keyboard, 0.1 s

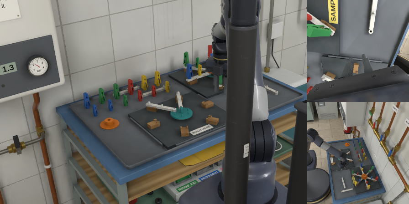R 214 703 1387, -1 100 0, 83 1 -56, 28. Base. Camera 772, -3 47 88, 100 6 0

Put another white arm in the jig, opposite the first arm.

> d22 f2 w7 e4
